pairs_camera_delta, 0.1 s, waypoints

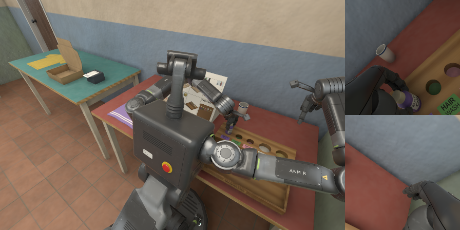R 588 -1 746, 2 77 64, 61 -51 60, 96, tips 15 -12 123, 21 106 124, 4 106 125, -13 107 122, -28 104 102. L 316 63 900, 2 77 64, -69 47 -55, 27, tips 15 -24 124, 23 -65 126, 6 -65 125, -10 -43 56, -22 -42 51. Base. Camera 707, -2 -77 -64

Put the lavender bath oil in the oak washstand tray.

R: position x=+0 y=+0 z=+0 rotation rx=-0.4 ry=+0.2 rz=-0.1 | L: position x=-1 y=+0 z=+0 rotation rx=+0.0 ry=+0.5 rz=+0.3 grip=+6 thumb thumb_x=+0 thumb_y=+3 thumb_z=+0 index index_x=+0 index_y=-4 index_z=+0 middle middle_x=+0 middle_y=-3 middle_z=+0 ring ring_x=+0 ring_y=+0 ring_z=+0 little little_x=+1 little_y=+0 little_z=+0
